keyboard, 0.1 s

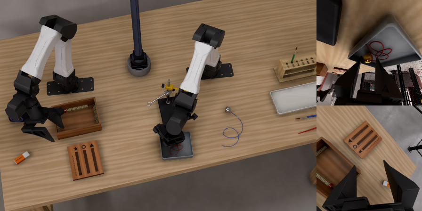R -381 1797 876, 33 85 -42, -34 -31 -89, 75. L 46 1898 882, -43 85 -31, 57 -2 -82, 40. Camera 1922, 0 88 48, 100 0 0

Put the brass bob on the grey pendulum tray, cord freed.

-
